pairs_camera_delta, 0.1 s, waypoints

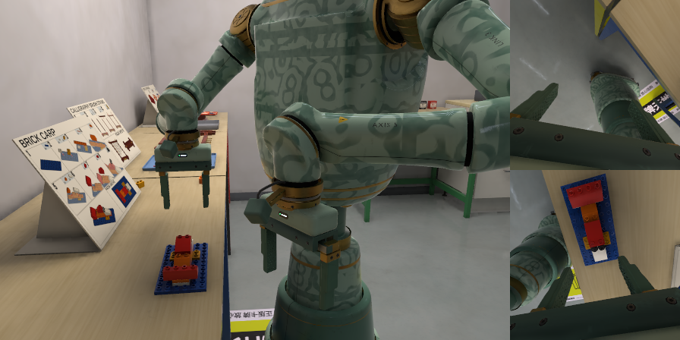R -145 67 824, 1 96 26, -100 3 -9, 70. L 59 159 564, 2 96 26, -59 -20 78, 110. Base. Camera 410, -2 -96 -26

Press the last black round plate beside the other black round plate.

R: position x=-1 y=-13 z=-3 rotation rx=+0.4 ry=+0.0 rz=-0.3 | L: position x=+0 y=-1 z=+0 | base forward=+0 left=+0 turn_left=+0.0
